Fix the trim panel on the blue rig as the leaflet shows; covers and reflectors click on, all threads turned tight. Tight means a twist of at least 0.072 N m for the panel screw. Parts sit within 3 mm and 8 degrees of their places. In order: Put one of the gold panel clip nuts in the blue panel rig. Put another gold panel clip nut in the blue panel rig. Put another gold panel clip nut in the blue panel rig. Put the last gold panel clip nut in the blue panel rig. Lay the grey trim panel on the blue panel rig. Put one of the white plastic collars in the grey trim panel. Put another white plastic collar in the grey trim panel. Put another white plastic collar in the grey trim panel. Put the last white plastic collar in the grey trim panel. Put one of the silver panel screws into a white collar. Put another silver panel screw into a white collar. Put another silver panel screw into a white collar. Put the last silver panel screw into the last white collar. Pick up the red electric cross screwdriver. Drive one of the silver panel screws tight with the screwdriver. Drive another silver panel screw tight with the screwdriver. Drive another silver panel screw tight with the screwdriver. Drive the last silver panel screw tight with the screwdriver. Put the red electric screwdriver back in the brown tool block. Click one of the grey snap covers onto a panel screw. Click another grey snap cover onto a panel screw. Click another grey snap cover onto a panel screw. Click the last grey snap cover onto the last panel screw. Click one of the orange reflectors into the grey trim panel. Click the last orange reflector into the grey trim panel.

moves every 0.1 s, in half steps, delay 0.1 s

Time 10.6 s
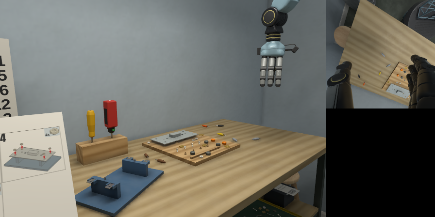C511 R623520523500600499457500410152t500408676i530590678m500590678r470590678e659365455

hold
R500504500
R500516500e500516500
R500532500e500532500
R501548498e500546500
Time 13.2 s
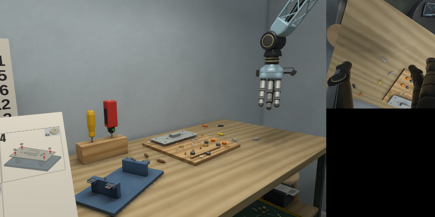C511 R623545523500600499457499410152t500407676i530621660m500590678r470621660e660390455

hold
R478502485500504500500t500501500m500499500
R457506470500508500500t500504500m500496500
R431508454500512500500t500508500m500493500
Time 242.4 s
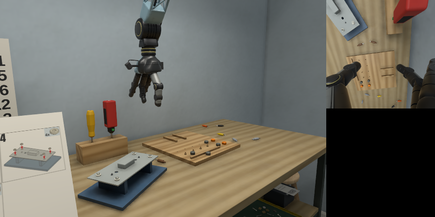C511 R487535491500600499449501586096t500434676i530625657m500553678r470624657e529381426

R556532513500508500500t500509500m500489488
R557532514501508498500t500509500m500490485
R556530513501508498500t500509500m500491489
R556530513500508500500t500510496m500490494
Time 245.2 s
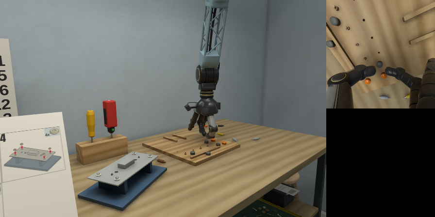C511 R546580506500600499474501597021t500476658i530623659m500521660r470625657e557407456

R499520497
R501520498
R501516498
R500510500
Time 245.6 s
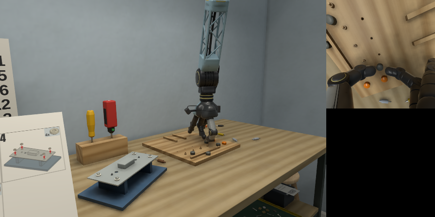C511 R546584505500600499474501597021t500476658i530623659m500521660r470625657e557410457

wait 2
R500500500
hold
Rt500502500i500502498m500498500
Rt500505500m500495500
hold
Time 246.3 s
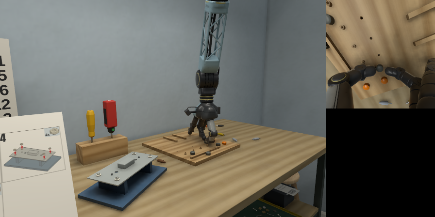C511 R546585505500600499474501597020t500477658i530623659m500520660r470625657e557411457

Rt500504500m500495500
Rt500503500m500495500
Rt500503500m500495500
Rt500500499i500502498m500498499r500499501
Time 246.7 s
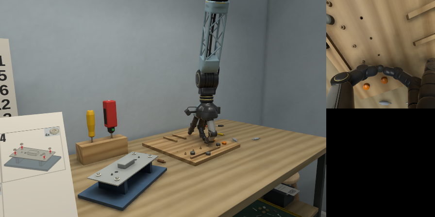C511 R546585505500600499474501597011t500481658i530622659m500515661r470625657e557411457

Rt500501498i500499501m500497497r500494505
Ri500497503r500493506
R500496500t500503499i500496503m500496498r500492506
R500492500i500496503r500492506
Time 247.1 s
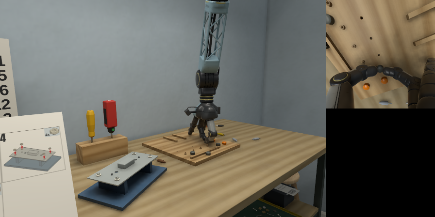C511 R546585505500600499474501597011t500481658i530619662m500515660r470619661e557411457

R500486500i500496503r500492506
R501478498i500495504r500494504
R500462500r500495503
R497444496500498500500
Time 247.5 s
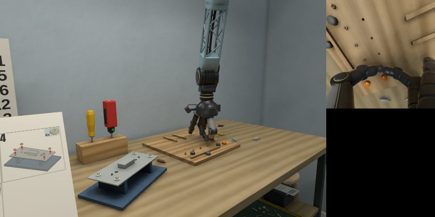C511 R546581505500600499474501597011t500481658i530614666m500515660r470610668e557408457

R484430477500494500500i500500499
R468426451500490500500
R447446426499486497500i500499500
R431474407499482497500i500496503
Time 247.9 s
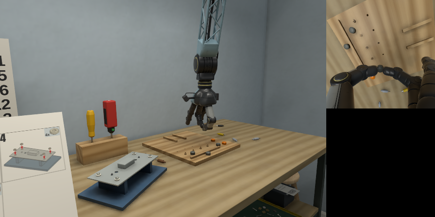C511 R542567499500600500469500595011t500481658i530612666m500515660r470608669e556395453

R425494398498478499500
R427498398500476500500
R428498397500476500500
R425498393498474499500
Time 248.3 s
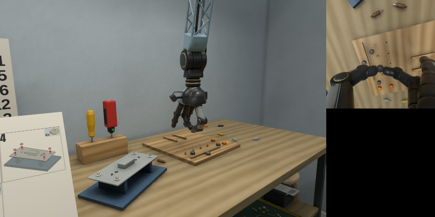C511 R527565478500600500455500589011t500481658i530608669m500515660r470608669e544388443

R426498396498474499500
R427498398498474499500
R428498397498472499500
R426498396500472500500
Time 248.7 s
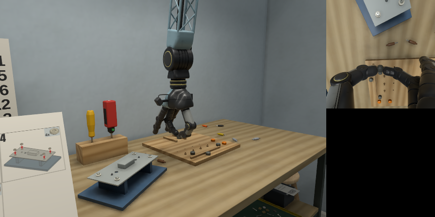C511 R511565457501600499439501579011t500481658i530608670m500515660r470608669e532385431

R426500396500472500500
R425498398500472500500
R428498397500474500500
R428498397500476500500
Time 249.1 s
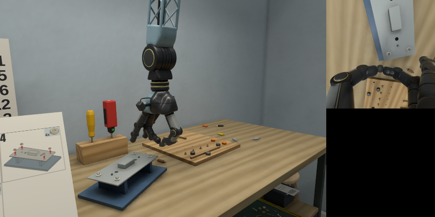C511 R496564435501600500424501565011t500481658i530608670m500515660r470608669e519384416

R426498396500476500500
R425498398500476500500
R429498402500480500500
R435500409500484500500
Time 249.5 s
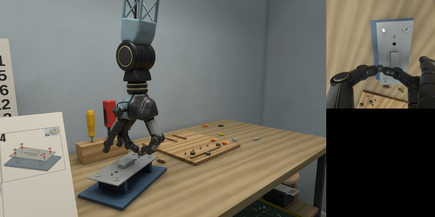C511 R480564414501600500414501551011t500481658i530608670m500515660r470608669e508384398

R446504423499488502500
R459512438499490502500
R475522464
R488526483500498500500
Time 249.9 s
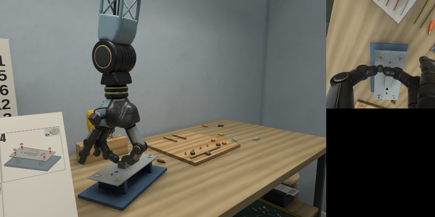C511 R470566399501600500410500543011t500481658i530608670m500515660r470608669e501386384

R495518496
hold
hold
hold
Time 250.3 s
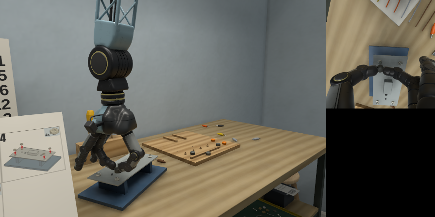C511 R469569398501600500410501543011t500481658i530608670m500515660r470608669e499389382

hold
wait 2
R500504496
R500506491498500499500
R499508488
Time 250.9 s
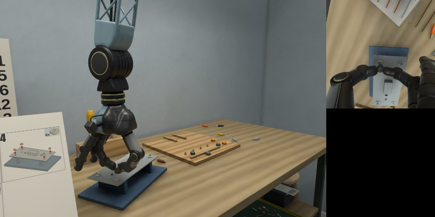C511 R469569397501600500410501543011t500481658i530608670m500515660r470608669e499389383

R497508492499500497500
R498510495
R499510497
R500510500
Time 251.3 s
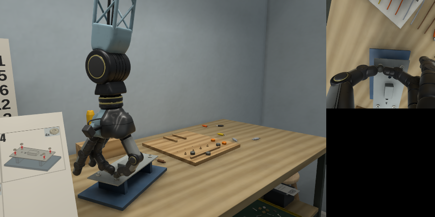C511 R468571396502600499410502543011t500481658i530608670m500515660r470608669e498391382

R500510500
R500510500
R501508498
hold
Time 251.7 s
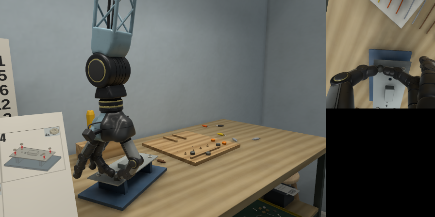C511 R468573396502600499410502543011t500481658i530608670m500515660r470608669e498393382

hold
R500506500
R500512500501500503500
R503518499
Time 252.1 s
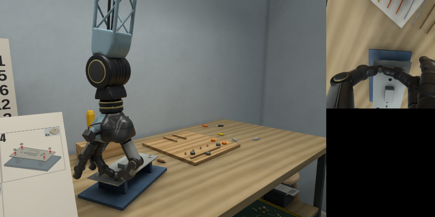C511 R468574396502600499410502543011t500481658i530608670m500515660r470608669e498394382

R503522499
R502522501
R502520501
hold
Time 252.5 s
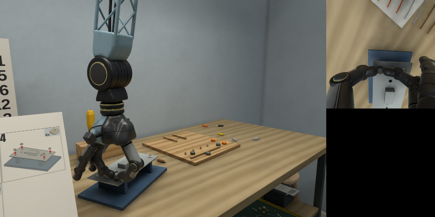C511 R468575396501600500410501543012t500481657i530608670m500516658r470608669e497395382

hold
R502510501
R502502501
R502498501
R502496501
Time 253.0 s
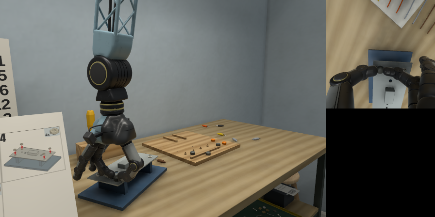C511 R468575396501600500410501543012t500481657i530608670m500516659r470608669e497394382

R500496500
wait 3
Rt500501499m500497499
Rt500500499m500499500
Rt500499500m500501500
hold
Rt500498500m500502500
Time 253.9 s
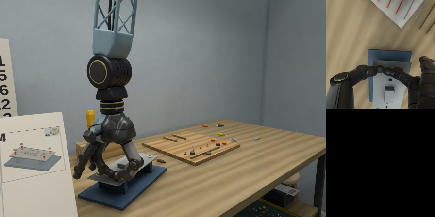C511 R468574396501600500410501543013t500480658i530608670m500516660r470608669e498394382

Rt500498500m500502500
Rt500496500i500502499m500505500r500502499
Ri500509494r500509494
Ri500512491r500512492
Rr500511492
R502488501i500505496r500507494
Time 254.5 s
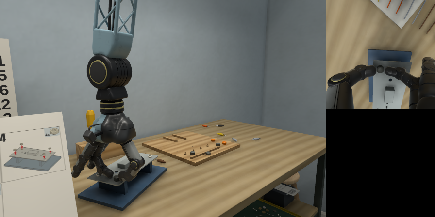C511 R468574396501600500410501543021t500477658i530617664m500521660r470616664e498394382

R500466500i500505496r500504496
R509446509i500505496
R525438526500502500500i500504496r500502498
R546450553500506500500i500503497
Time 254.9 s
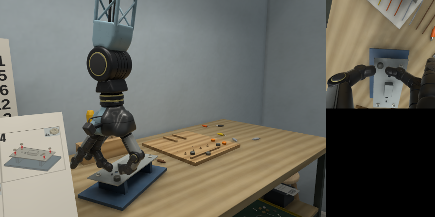C511 R469568396501600500410501543022t500476658i530622660m500521660r470623658e500388382

R563474577500510500500i500504497
R577494590498512499500
R582504592499514497500i500503497
R584504593501518498500i500501499
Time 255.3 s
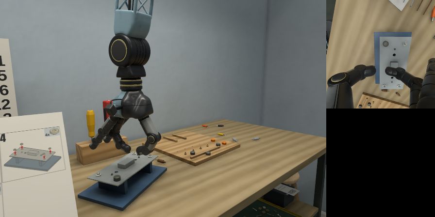C511 R481561410500600500413500548022t500476658i530624658m500521660r470624657e508380394

R583504591500520500500
R582504592500520500500
R581504594500520500500
R580504592500520500500
